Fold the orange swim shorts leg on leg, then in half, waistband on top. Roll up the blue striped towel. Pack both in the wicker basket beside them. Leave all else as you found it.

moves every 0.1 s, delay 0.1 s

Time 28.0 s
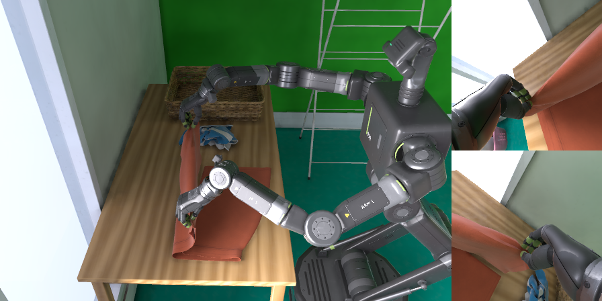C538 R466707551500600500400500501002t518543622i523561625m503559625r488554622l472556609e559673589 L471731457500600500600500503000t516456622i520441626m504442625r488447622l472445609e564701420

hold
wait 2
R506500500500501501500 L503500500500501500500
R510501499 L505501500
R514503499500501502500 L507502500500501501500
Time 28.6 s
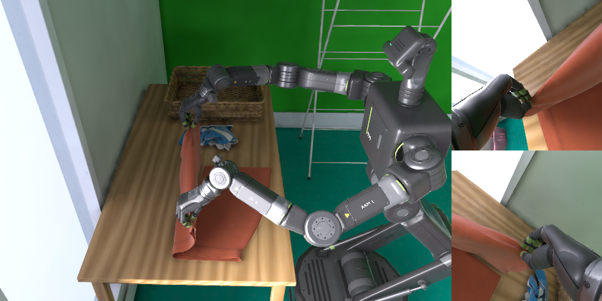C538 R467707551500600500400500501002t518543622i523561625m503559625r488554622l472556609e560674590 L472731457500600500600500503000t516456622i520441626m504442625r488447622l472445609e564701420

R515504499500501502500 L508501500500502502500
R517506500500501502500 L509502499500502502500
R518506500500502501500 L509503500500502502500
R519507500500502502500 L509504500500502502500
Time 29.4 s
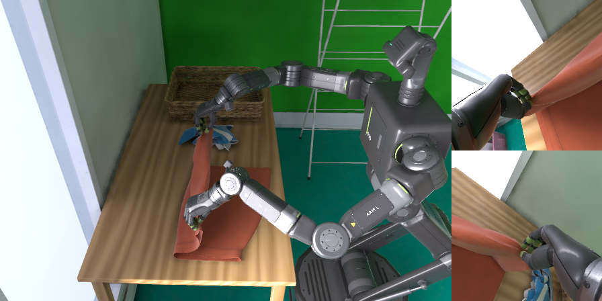C538 R480713551494600500400494506002t518543622i523561625m503559625r488554622l472556609e566679602 L478735457495600500600505497000t516456622i519441626m504442625r488447622l472445609e569707414

R523511499500502503500 L511506499500502503500
R523513499500502503500 L511507499501502503500e510505489
R524515499500502503500 L512508500501502503500t503475487
R523515499500503503500 L512508499500502503500
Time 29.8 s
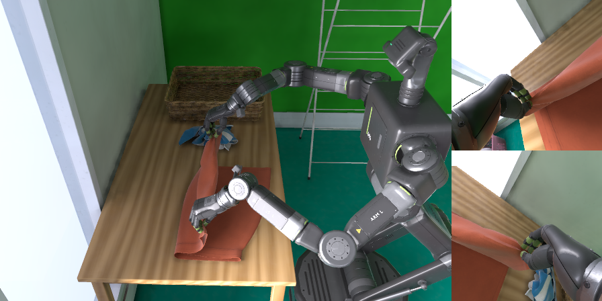C538 R489719550490599500401490509001t517543622i523561625m503559625r488554622l472556609e570682608 L482738457490600500599510494000t516456622i519441626m504442625r488447622l472445609e574710410

R523516499501503503500i497482493 L513508499500502503500
R523517499501503503500 L512508499500502504500
R524518499500503503500 L512509499500502504500m500508496
R523519499500503503500 L512509499501502504500
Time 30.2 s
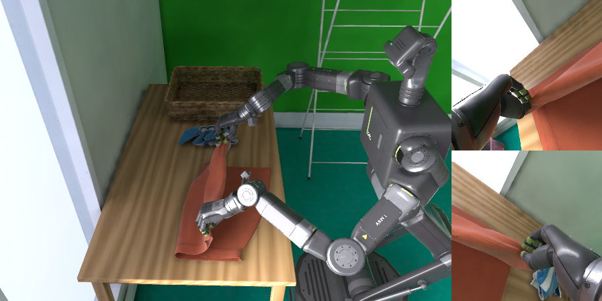C538 R497725550485599502402485513001t517544622i522561625m503559625r488554622l472556609e574686612 L486741456486599501599514492000t516456622i519441626m504442625r488447622l472445609e579713405

R523519499501503503500 L511509499501503504500
R522519499501503503500 L510509499500503504500t503475487
R522518499501503504500 L510509499500502504500m501508497
R521518499501504504500 L509509499501502505500
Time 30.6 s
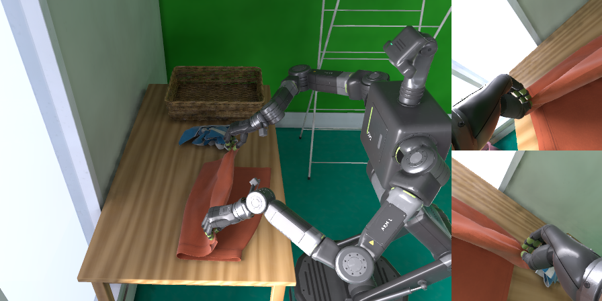C538 R506733550481598503403481517001t517544622i521561625m503559625r488554622l472556609e578691615 L490745456480598502597520488000t516456622i519441626m504442625r488447622l472445609e584716402

R521518499501504504500 L509509499501502505500r500501500
R520517498501504504500e502507500 L508509500501502504500i500519492
R518516498501503504500e492484498 L507507499500502504500l500501500
R517515498501503504500e480460493 L507507499501502504500
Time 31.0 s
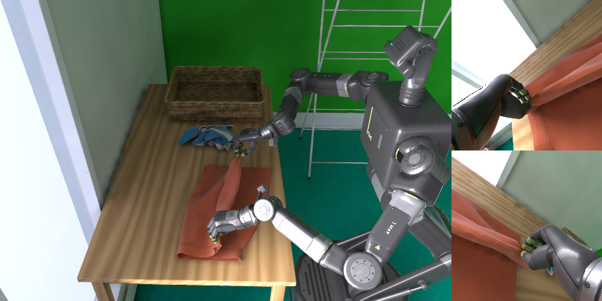C538 R516742549475597506406474522001t516544622i521561625m503559625r488554622l472556609e580696615 L494750456473596504595527485000t516456622i519441626m504442625r488447622l472445609e590719399

R517515499501504504500e473449484 L507508499501502504500
R517515500501504503500e473454476 L506508499501502504500
R516515501502504503500i499481493e475465470 L506507499500502504500
R516515501502504503500e479478471 L506507500500502504500
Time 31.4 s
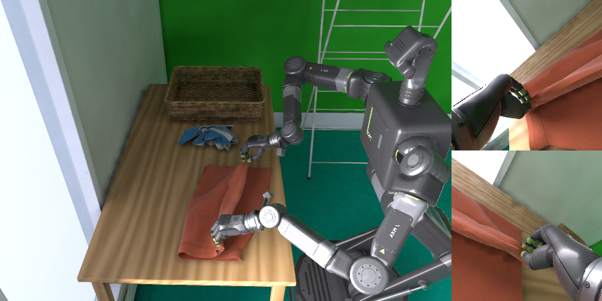C538 R522748548469595508409468526001t516544622i521561626m503560625r488554622l472556609e571678609 L496753455468595506593532483000t516456622i518441626m504442625r488448622l472446609e594721397

R515514501501504503500e482486471 L506507500501502504500
R513512501501503503500t502523488m501490496e486494474 L505506500501502503500
R512511500502503503500e488499478 L504505500501501503500
R511510500502503502500e491505481 L504505500500501503500
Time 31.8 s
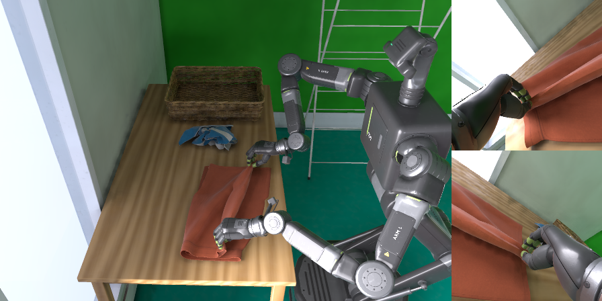C538 R527754549465593511412463530001t516544622i522561626m503560625r488554622l472556609e563672598 L498756455464593507591537481000t516456622i518441626m504442625r488448622l472446609e598723396

R509509500501503502500e493506484 L503504500500501502500
R507506500501502502500e495504489 L502502500500501502500
hold
hold
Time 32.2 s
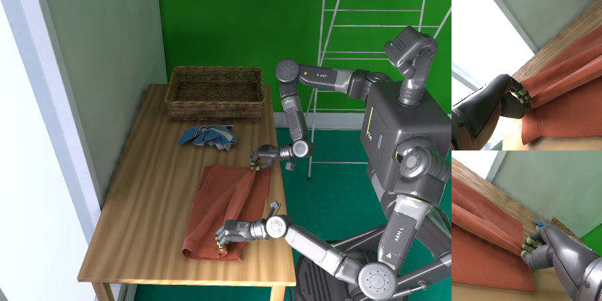C538 R531758549462591514415459533001t516545622i522561626m503560626r488554622l472556609e560674591 L499759455461592509589540479000t516456622i518441626m504442625r488448622l472446609e600725396

hold
L501499500
Rt502521490m501491496 Lt503477488i501518493l500499500
Rt501511496i499487496m501494497r500502500l500502500 Lt501488495i502512496m500505498r500497500l500497500
R501500501t499497501i499494499m501497499r500504500l500504500 Lt500503501i502504499m500501500r500494500l500494500
Rt499491502i499497499m500499499r500505500l500505500 Lt499509502i502501500m500499500r500494500l500494500
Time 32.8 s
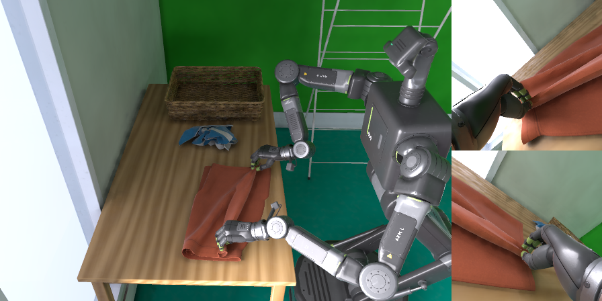C538 R531758548462591515415459533002t516543622i522561626m504560626r488555622l472557609e560674591 L499759455460591509589541479000t516456622i520441626m504442625r488446622l472444609e601725396

R501499501t499492502 Lt498510502
Rt499494501i500498499 Lt498508502
Rt499493501i500504500m500504501r500505500l500505500 Lt499507501i500496500m500496500r500496500l500496500
Rt500496500 Lt500504500i500495500m500496500r500495500l500496500
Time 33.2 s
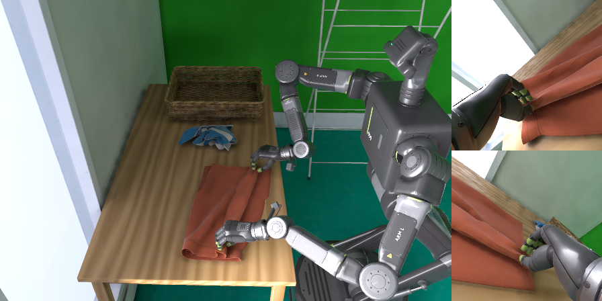C538 R531759549462591515415459533009t515534624i521558625m504559625r488559622l472561609e560674591 L499759455460591508589541479010t515466625i521442626m504442625r488441622l472439609e601725396

hold
hold
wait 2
Rt500496500i500504500m500505499r500504500l501504500 Lt500504500i500496500m500495500r500496500l500495500
hold
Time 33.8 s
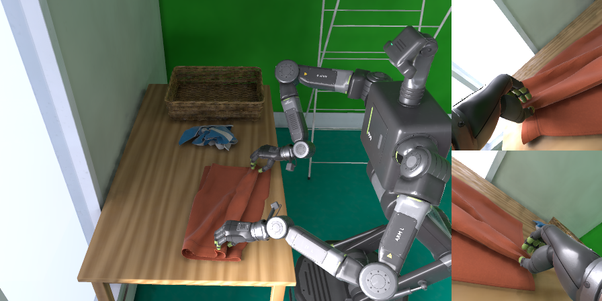C538 R531759549462591515415459533017t515531624i521563625m504562626r488564622l472566609e560674591 L499759455460591509589541479017t515469625i521437626m504438625r488437622l472435609e601725396

Rm500504500l500503500
hold
Rt500496500i500505500m500504500r500504500l500504500 Lt500504500i500496500m500497500r500496500l500497500
Rt500495500 Li500495500m500496500r500496500l500496500
Rt500496500 Li500496500
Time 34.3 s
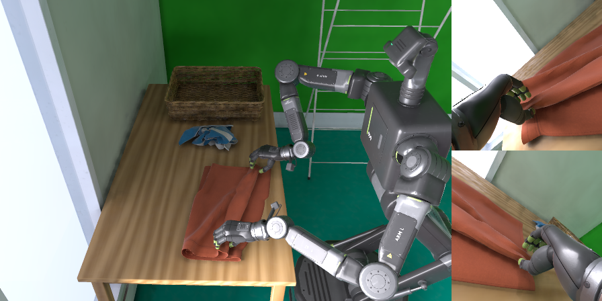C538 R531759549462591515415459533026t515526624i521567625m504568625r488568622l472570609e560674591 L499759455460591509589541479026t515474625i521433626m504432625r488432622l472430609e601725396

hold
Rl500501500
hold
Rt500496500i500504500m500505500r500505500l500505500 Lt501504500i500497500m500496500r500496500l500496500
Lt501505500i500496500r500495500
Lt500504500
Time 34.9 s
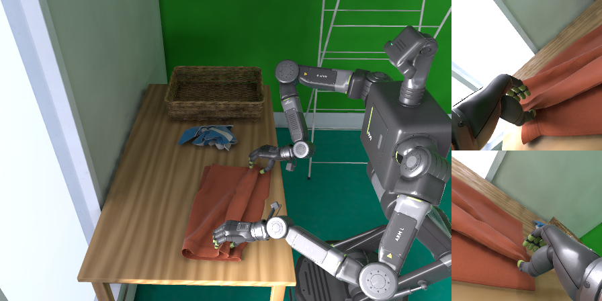C538 R531759549462591515415459533035t515522624i521572625m504572625r488572622l473574609e560674591 L499759455460591509589541479034t515477625i521428626m504428625r488428622l472426609e601725396

hold
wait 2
Rt500495500i500504500m500504500r500504500l500504500 Lt500504500i500496500m500496500r500497500l500496500
Lr500496500l500495500
Lt500504500m500496500
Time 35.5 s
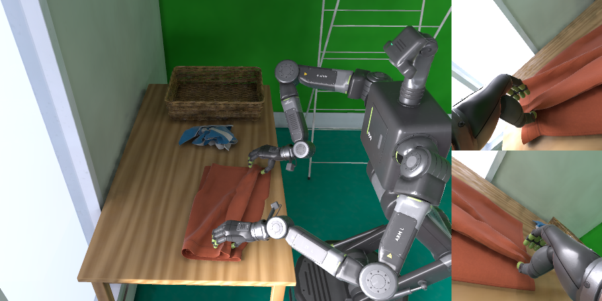C538 R531759549462591515415459533043t515518624i521576625m504576625r488577622l473579609e560674591 L499759455460591509589541479043t515482625i521424626m504424625r488423622l472422609e601725396

hold
hold
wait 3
R500495500499499498500t500498500i500503500m500502500r500502500l500502500 L501494501500500498500t500502500i500498500m500498500r500498500l500498500
R499490500498498496500 L501490502500500496500
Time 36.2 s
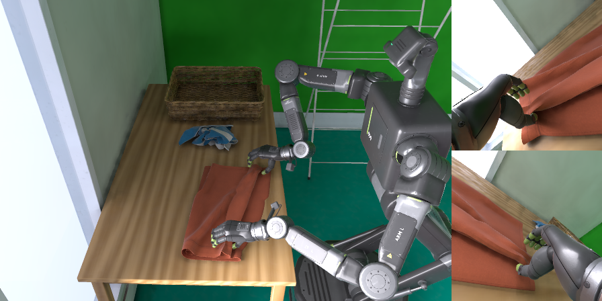C538 R531759549462591515415459533050t515514624i521579625m504579625r488580622l473582609e560674591 L499759455460591509589541479050t515486625i521421626m504420625r488420622l472418609e601725396

R499486500498497494500t500495500i500505500m500504500r500505500l500504500 L502486504499501495500t500504500i500495500m500496500r500496500l501497500
R499486499498496493500t500498500i500502500m500502500r500502500l500502500 L503487505498501493500t500502500i500498500m500498500r500498500
R497485497497496492500t500494500i500505500m500506500r500506500l500505500 L503486507498501492500t500506500i500494500m500495500r500495500l500495500
R496486496497495491500t501498500i500502500m500502500r500502500l500502500e510485517 L503486508498502492500t500503500i500498500m500498500r500498500l500498500
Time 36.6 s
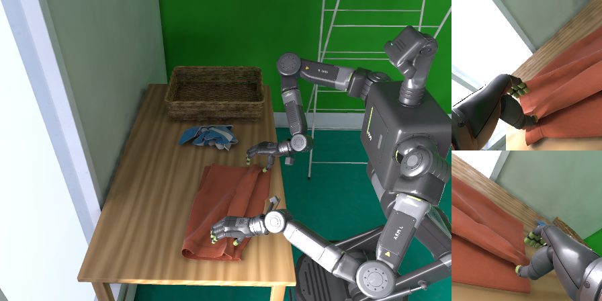C538 R530754548468594511411467530057t514511624i521583625m504583625r488584622l472586609e562667595 L499755456467594508592534478057t515489625i521417626m504417625r488417622l473415609e597721395

R495490495497494491500t501493500i500506500m500506500r500506500l500506499e511493519 L504489510498502491500t500506500i500494500m500494500r500494500l500498500
R495494494497494490500t500498500i500502500m500502500r500502499l500501500e510499517 L504492512498501490500t500503500i500497500m500497500r500497500l500498499
R492497491497492489500t500493500i500506500m500507500r500506499l500505498e507498512 L504496517498501489500t500506500i500493500m500493500r500493500l500494498e479492511
R490499487497490488500t500498500i500502500m500502500r500502500l500501499e504498506 L505499521497502488500t500503500i500497500m500497500r500497500l500496499e478493516
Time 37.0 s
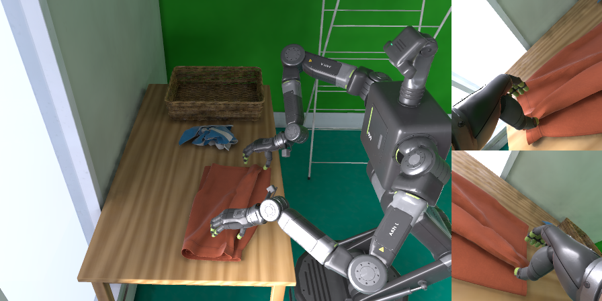C538 R529750546481598505405480524068t515505624i521588625m504588625r488589622l472591609e566663602 L501751460480598505595521476067t515494625i521412626m504412625r488412622l473411609e590718397

R487499483498489488500t500494500i500506500m501506500r500506500l500505498e500495498 L505499525496502487500t500506500i500494500m500494500r500494500l500496498e476494521
R486500480498489488500t500498500i500503500m501502500r500503500l500505498 L506500527496502487500i500497500l500497499
R487501480499491490500t500495500i500505500m500505500r500505500l500507497 L506501525497501489500t501505500i500496500m500495500r500495500l500496498
R489502482499492492500m500503500r500502500 L506501522498501491500
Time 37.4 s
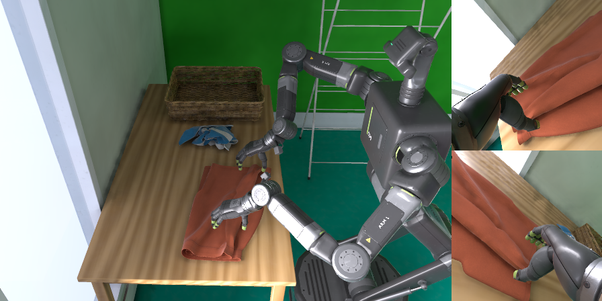C538 R524751539498600500401498510078t515500624i521593625m504593625r488594622l472593608e566661602 L504751470498600501596502473080t514500625i521406626m504406625r488405622l473407608e581715405

R493503486499494495500t500497500m500503500r500503500 L505503515498501495500
R495504490499497497500i500501500r500501500 L504505510499501498500
R498509493500499499500r500501500l499503499 L503510506500500499500
R499515496 L502515504
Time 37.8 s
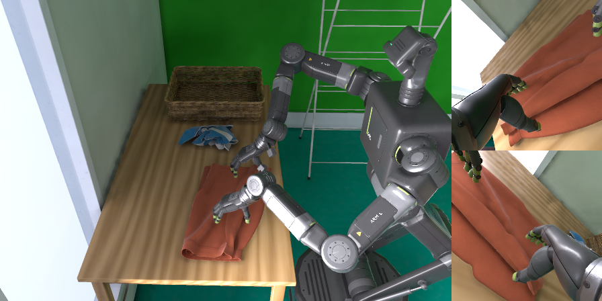C538 R520753533507600499400507501085t515497624i521596625m504597625r487597622l473595607e563661597 L506753476506600498596493471085t515503625i521404626m504403625r488403622l473406607e577715411

R500518498 L501516502
R500517499 L501514501
R500510499 L501508501
hold
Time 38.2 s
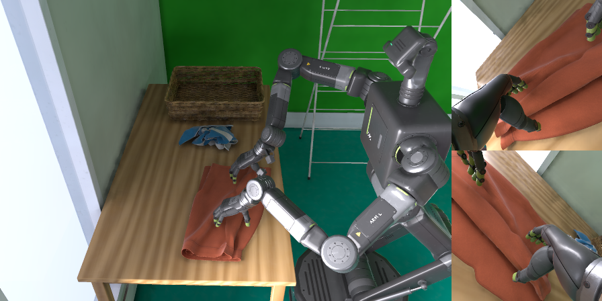C538 R520759531507600500400507501085t515497624i521597625m504597625r487597622l472597606e562666594 L506759477507600498596493472085t515503625i521404626m504403625r488403622l473406607e578718412

hold
hold
R503499500 L504499499
R506500500 L506500499
R508500499 L508500498
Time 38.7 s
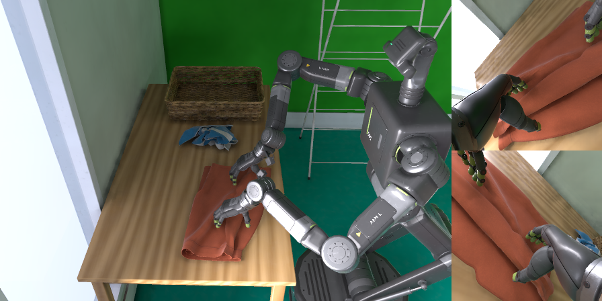C538 R520761531507600500400507501085t515497624i521597625m504597625r487597622l472597606e562667594 L506760478507600498596493472085t515503625i521404626m504403625r488403622l473406607e578718412

R509501499 L509500498
R511501499 L510500497
R512500499 L511500497
R513500499 L512499497
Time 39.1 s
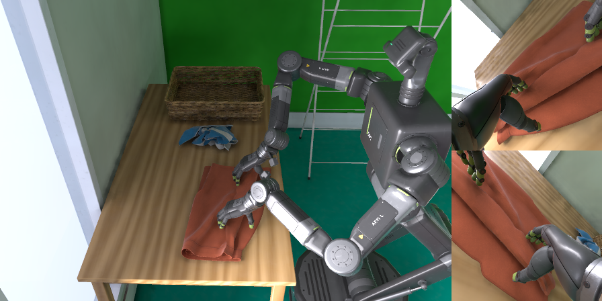C538 R523761531507600500400507501085t515497624i521597625m504597625r487597622l472597606e562667595 L510761477507600498596493472085t515503625i521404626m504403625r488403622l473406607e580719410

R513499499 L513499498
R514499498 L513499497
R513499498 L513499497
R513499498 L513499497
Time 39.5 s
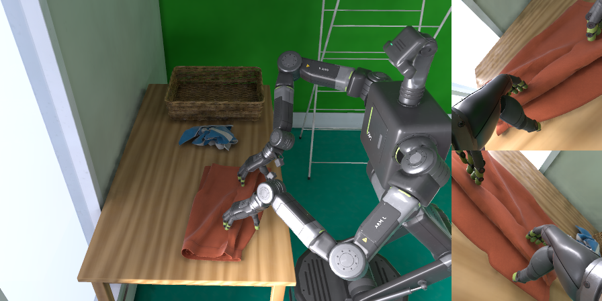C538 R528761530507600499400507501085t515497624i521597625m504597625r487597622l472597606e562668596 L514761476507600498596493472085t515503625i521404626m504403625r488403622l473406607e583720407

R513499499e500499500 L513499497
R513499499e500499500 L513499498
R512499499e500500500 L512499498
R512500499e499501498 L511499498
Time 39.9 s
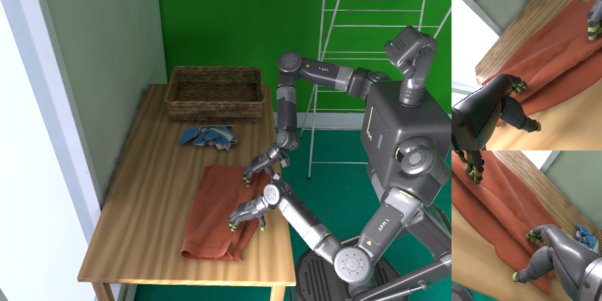C538 R533761530507600499400507501085t515497624i521597625m504597625r487597622l472597606e562668596 L519761474507600499596493472085t515503625i521404626m504403625r488403622l473406607e586720404

R510499499 L509499498
R508499499 L508499498
R507499500 L507499498e502496496
hold
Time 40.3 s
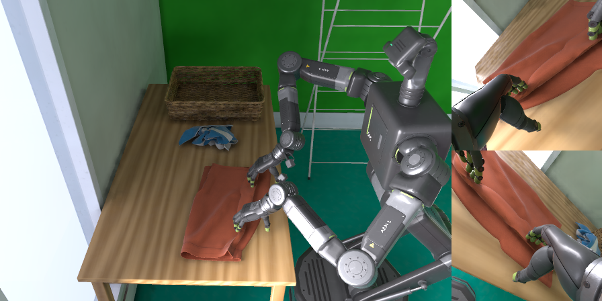C538 R537761529507600500400507501085t515497624i521597625m504597625r487597622l472597606e562668595 L523761474507600499596493472085t515503625i521404626m504403625r488403622l473406607e588721402

R502499500
hold
hold
hold
hold
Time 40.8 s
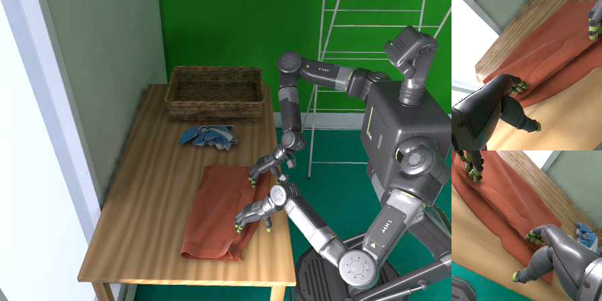C538 R539762529507600500400507501085t515497624i521597625m504597625r487597622l472597606e562668595 L524761473507600498596493472085t515503625i521404626m504403625r488403622l473406607e588720401

R498496500
R494493500
R490492500
R487493500
R484495500
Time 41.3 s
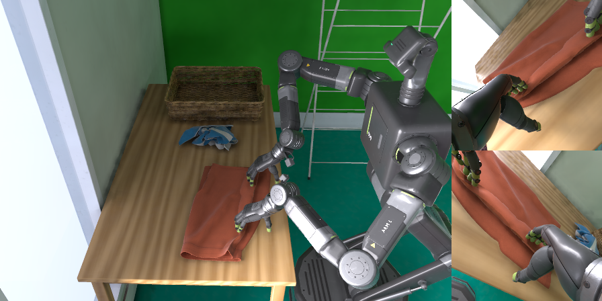C538 R537760529507600500400507501085t515497624i521597625m504597625r487597622l472597606e562667595 L524761473507600498596493472085t515503625i521404626m504403625r488403622l473406607e588720401

R481497500
R480499499
R481500499
R486502499
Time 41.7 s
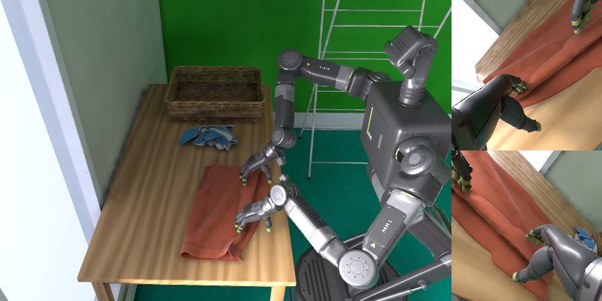C538 R528759529507600500400507501085t515497624i521597625m504597625r487597622l472597606e562666594 L524761473507600498596493472085t515503625i521404626m504403625r488403622l473406607e588720401

R490504499
R494507499
R497509499
R499506500
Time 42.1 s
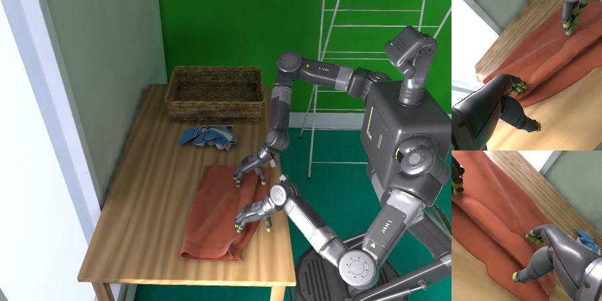C538 R523761528507600500400507501085t515497624i521597625m504597625r487597622l472597606e561667593 L524761473507600498596493472085t515503625i521404626m504403625r488403622l473406607e588720401

hold
hold
hold
R504499500 L502499500
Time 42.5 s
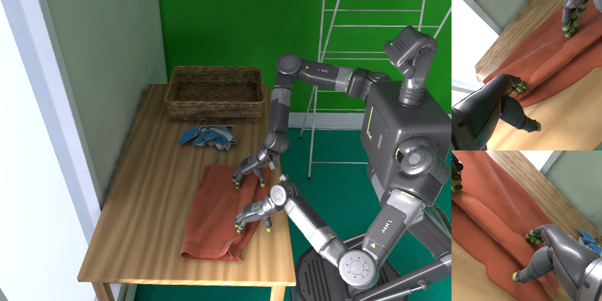C538 R523763528507600500400507501085t515497624i521597625m504597625r487597622l472597606e560668592 L524761473507600498596493472085t515503625i521404626m504403625r488403622l473406607e588720401

R506499500 L504499500
R509499500 L506500499
R510499500 L506500499
R512500499 L507500499
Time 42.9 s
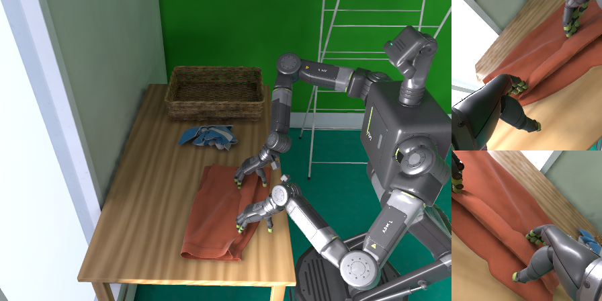C538 R525763528507600500400507501085t515497624i521597625m504597625r487597622l472597606e561669593 L526761473507600498596493472085t515503625i521404626m504403625r488403622l473406607e589720401

R513500499 L507499499
R515499500 L508500499
R515499500 L508500499
R515499499 L509500499
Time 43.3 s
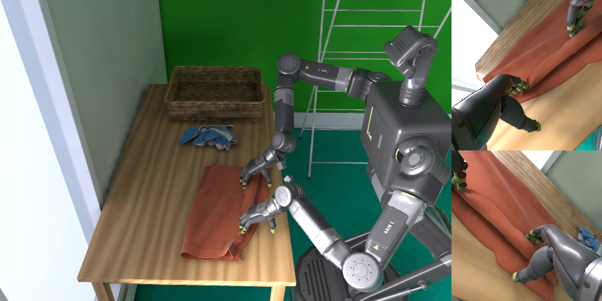C538 R530763528507600500400507501085t515497624i521597625m504597625r487597622l472597606e561669593 L528761472507600498596493472085t515503625i521404626m504403625r488403622l473406607e590720400

R515499499 L509500499
R515499499 L508499500
R514500499 L507499500
R512500499e499499498 L507499500
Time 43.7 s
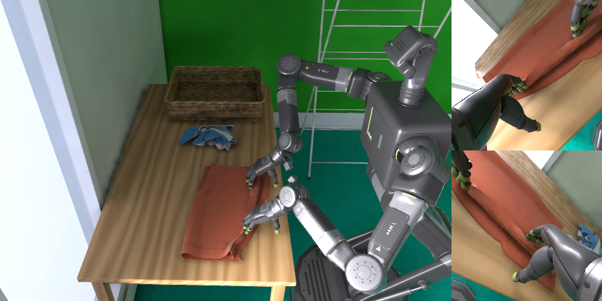C538 R536763527507600500400507501085t515497624i521597625m504597625r487597622l472597606e561670594 L531762472507600499596493472085t515503625i521404626m504403625r488403622l473406607e592721398

R511499499 L507499499
R510499499 L506499499
R509499500 L505500500
R505499500
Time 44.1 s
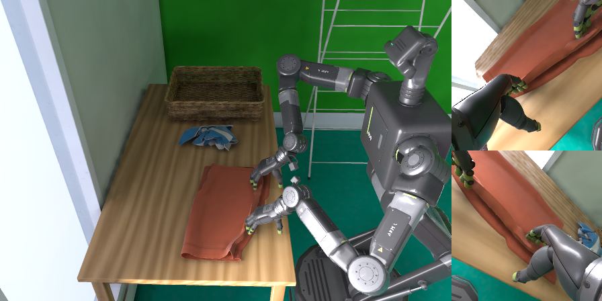C538 R541763527507600500400507501085t515497624i521597625m504597625r487597622l472597606e561670593 L534762472507600498596493472085t515503625i521404626m504403625r488403622l473406607e594721397

hold
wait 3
R501500501
hold
hold
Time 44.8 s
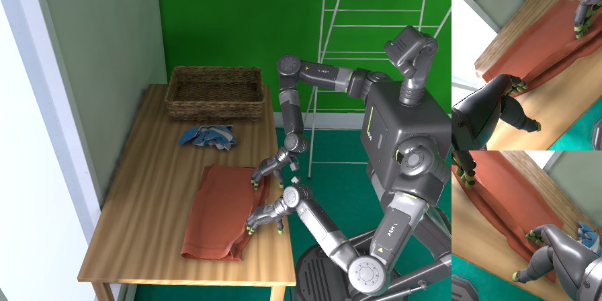C538 R541763527507600500400507501085t515497624i521597625m504597625r487597622l472597606e561670593 L534762472507600498596493472085t515503625i521404626m504403625r488403622l473406607e594721397

hold
R503499500
R506499500
R510499499
R512499499i499499500
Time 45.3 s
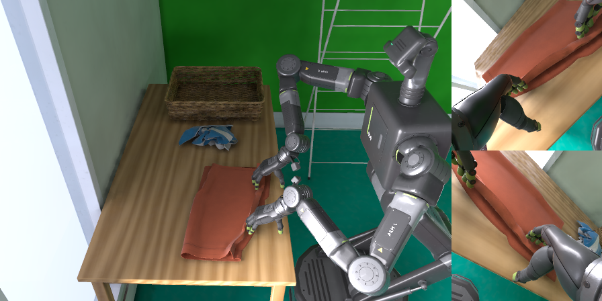C538 R542763527507600500400507501085t515497624i521597625m504597625r487597622l472597606e561670593 L534762472507600498596493472085t515503625i521404626m504403625r488403622l473406607e594721397

R513499499
R514500499
R515500499i500499500
R515500500
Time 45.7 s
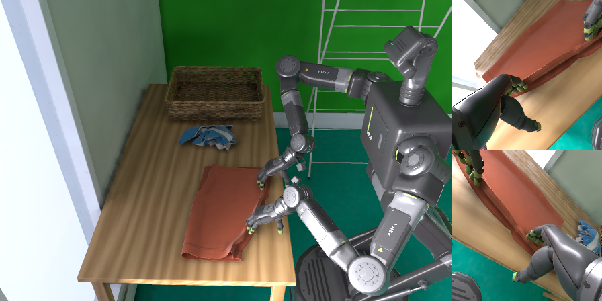C538 R547763526507600500400507501085t515497624i520597625m504597625r487598622l472597606e561671593 L534762472507600498596493472085t515503625i521404626m504403625r488403622l473406607e594721397

R515499500
R515499500
R514500499
R512500499
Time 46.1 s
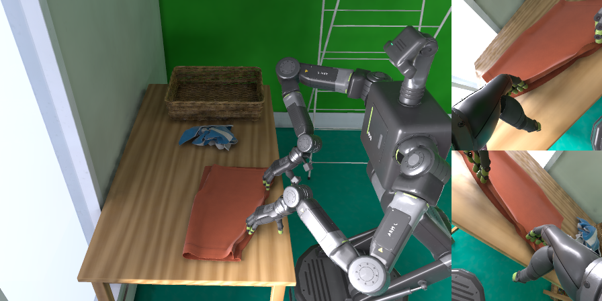C538 R553763526507600500400507501085t515497624i520597625m504598625r487598622l472597606e561673593 L534762472507600498596493472085t515503625i521404626m504403625r488403622l473406607e594721397

R510500500i501500500
R508500500m499498500
R505500500i500501500
Rm500499500
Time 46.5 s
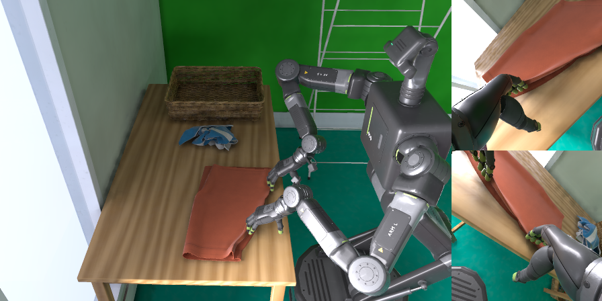C538 R557763525507600500400507501085t515497624i521596625m504597625r487598622l472597606e560675592 L534762472507600498596493472085t515503625i521404626m504403625r488403622l473406607e594721397

hold
Rm500501500
hold
R500496501 L501496500
R501491501 L500491500
R501486501 L500487499
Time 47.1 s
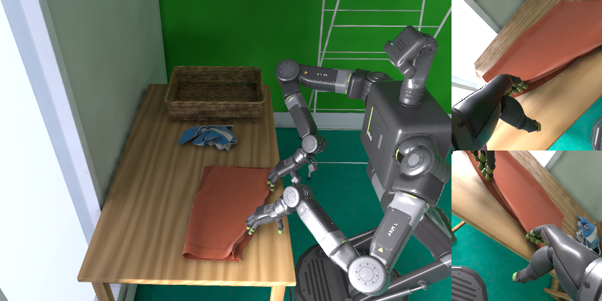C538 R557763525507600500400507501085t515497624i521597625m504597625r487598622l472597606e560674592 L534762472507600498596493472085t515503625i521404626m504403625r488403622l473406607e594721397

R501483502 L500484499
R500481502 L499484498
R501480503 L498484497
R499480504e504483505 L497488496
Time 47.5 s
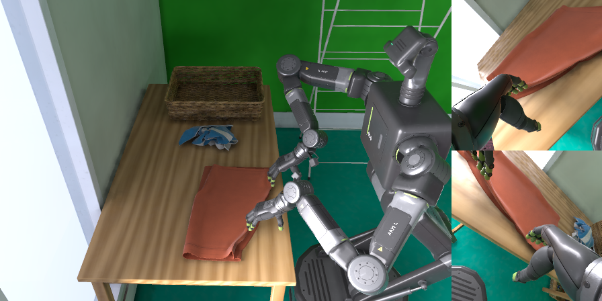C538 R557756526507600500400507501085t515497624i521597625m504597625r487598622l472597606e561670594 L534756471507600499596493472085t515503625i521404626m504403625r488403622l473406607e592719397

R497480505e505482507 L496493495
R493480506500500501500e506481508 L492496493
R489480507500500502500e508484512 L489497491
R484480509500500502500e510483513 L486497489
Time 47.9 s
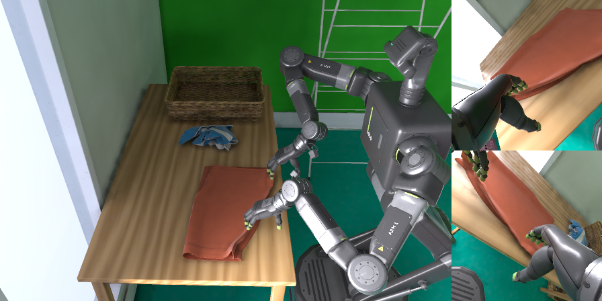C538 R555748528506600500400506501085t515497624i521597625m504597625r487598622l472597606e563663597 L532753469507600498596493472085t515503625i521404626m504403625r488403622l473406607e591717396

R480480510500500503500 L482497486
R478481511500500503500 L480498485
R476481512500500503500 L478497484
R475482513 L479498484
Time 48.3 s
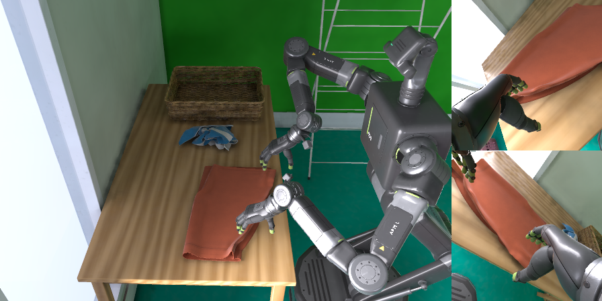C538 R547741532503600499400503501085t515497624i521597625m504597625r487598622l472597606e568656603 L524752464507600498596493472085t515503625i521404626m504403625r488403622l473406607e590715394

R476482513500500502500 L479498485
R478482512 L481498487
R480483512 L483499489
R481484512 L486501491
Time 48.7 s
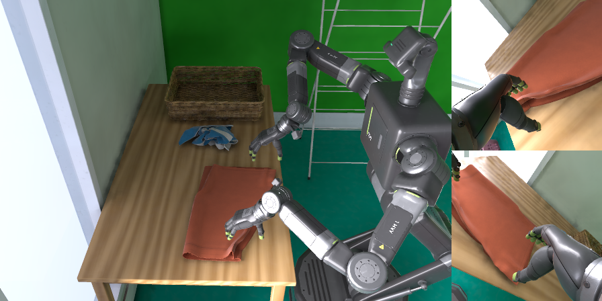C538 R537734537500600500400500501085t515497624i521597625m504597625r487598622l472597606e573652608 L515752457507600499596493472085t515503625i521404626m504403625r488403622l473406607e589713394

R482486512 L489502493
R484487512 L491506495
R485488511 L492510496
R486489510 L493513497
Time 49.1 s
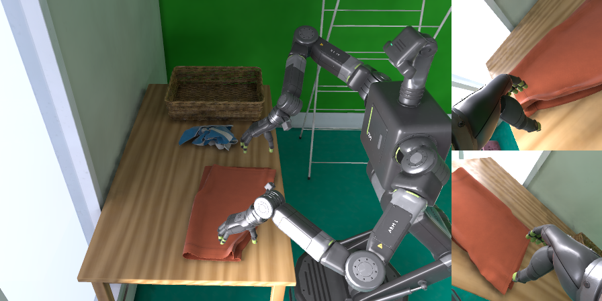C538 R530729541500600500400500501085t515497624i521597625m504597625r487598622l472597606e577649612 L510753454507600499596493472085t515503625i521404626m504403625r488403622l473406607e588713395

R487491510e505494503 L495514497
R488491509 L496514498
R490492508 L497512498
R494495506 L498509499
